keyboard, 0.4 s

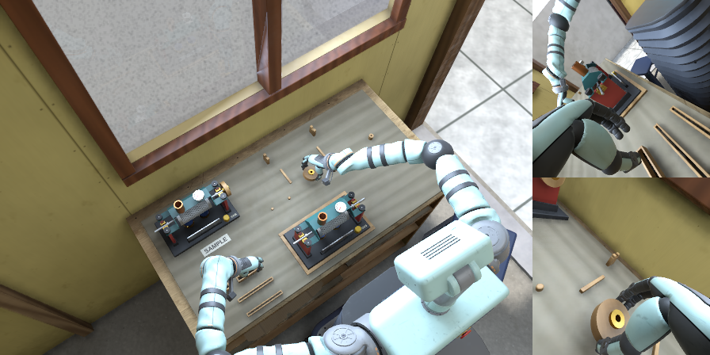R 125 1546 767, -15 98 -10, -67 -3 74, 48, tips 13 8 104, 21 69 106, 5 69 105. L -84 1476 384, 1 100 0, -85 1 -53, 28, tips 13 -19 105, 20 -60 106, 5 -60 105. Base. Camera 1609, -2 90 44, 100 3 0

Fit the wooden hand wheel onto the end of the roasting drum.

R> d16 r31 s6 k18 e14 j15 x15
